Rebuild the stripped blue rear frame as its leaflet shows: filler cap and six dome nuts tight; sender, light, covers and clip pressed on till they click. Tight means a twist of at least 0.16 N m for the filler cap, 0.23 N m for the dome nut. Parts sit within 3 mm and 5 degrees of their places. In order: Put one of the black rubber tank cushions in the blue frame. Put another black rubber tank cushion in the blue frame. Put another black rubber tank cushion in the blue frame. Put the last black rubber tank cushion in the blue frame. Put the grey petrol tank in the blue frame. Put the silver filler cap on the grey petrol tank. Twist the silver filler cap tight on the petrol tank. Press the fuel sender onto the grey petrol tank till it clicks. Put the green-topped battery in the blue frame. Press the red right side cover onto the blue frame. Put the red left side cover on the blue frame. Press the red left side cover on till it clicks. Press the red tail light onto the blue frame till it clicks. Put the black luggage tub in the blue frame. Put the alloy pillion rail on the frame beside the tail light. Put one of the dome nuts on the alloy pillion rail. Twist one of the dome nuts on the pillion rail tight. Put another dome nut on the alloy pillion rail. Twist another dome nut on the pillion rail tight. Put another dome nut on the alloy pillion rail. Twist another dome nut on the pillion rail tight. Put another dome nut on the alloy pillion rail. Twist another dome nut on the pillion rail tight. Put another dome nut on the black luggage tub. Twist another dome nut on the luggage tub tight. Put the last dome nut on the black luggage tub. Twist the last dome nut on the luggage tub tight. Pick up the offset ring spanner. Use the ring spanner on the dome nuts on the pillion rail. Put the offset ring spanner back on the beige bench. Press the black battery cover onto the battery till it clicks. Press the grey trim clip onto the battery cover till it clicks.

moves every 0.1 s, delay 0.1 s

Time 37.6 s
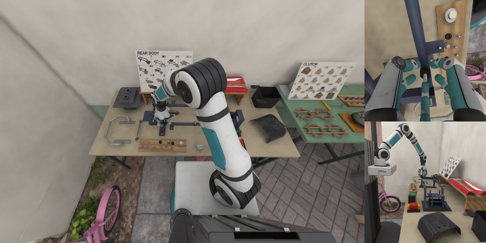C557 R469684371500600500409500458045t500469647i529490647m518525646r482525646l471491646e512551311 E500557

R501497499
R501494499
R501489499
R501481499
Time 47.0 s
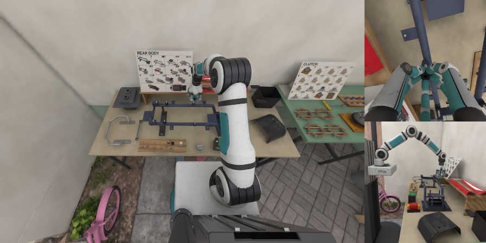C557 R525676417500600500408500461018t500485646i516495644m511515645r489516645l483494644e537560330 E500557

hold
hold
R501502498
R501504498
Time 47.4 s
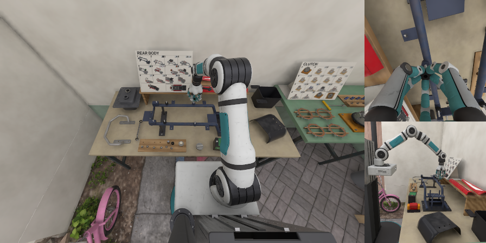C557 R525676417500600500408500461019t500485646i516495644m511515645r489515645l483494644e537560330 E500557

R500505499
R500504499
R501503499
R501501499
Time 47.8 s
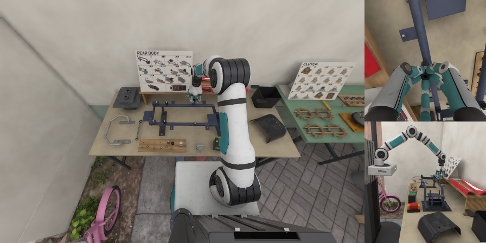C557 R525678417500600500408500461019t500485646i516495644m511515645r489515645l483494644e537561331 E500557

hold
hold
R501505499
R501510499
R501512499
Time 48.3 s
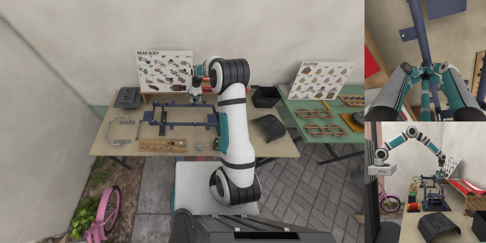C557 R525679417500600500408500461019t500485646i516495644m511515645r489515645l483494644e537562332 E500557

R501510499
R501507499
R501504499
hold
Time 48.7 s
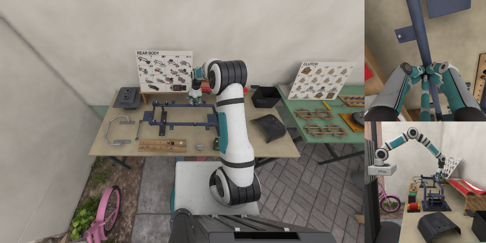C557 R525684417500600500408500461019t500485646i516495644m511515645r489515645l483494644e536564333 E500557

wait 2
Rt500504498i496501498m498496498r502496498l504501498
Rt500499500i499500500m500499500r500499500l501500500
Ri501500500m500501500r500501500l499500500
Rm500501500r500501500
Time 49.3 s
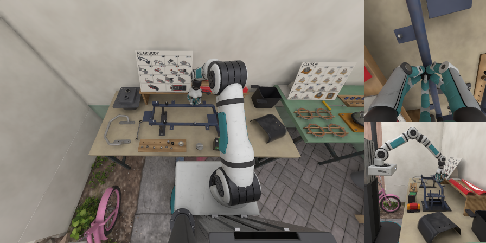C557 R525685417500600500408500461020t500484646i516494644m511515645r488516645l482494644e536564333 E500557

Rt500500499i501500500m501501500r500501500l499500500
Rt500499500i501500500r499501500
Rt500494500i505498500m503504500r497504500l495498500
Rt500488500i510497501m506508500r494508500l490496501
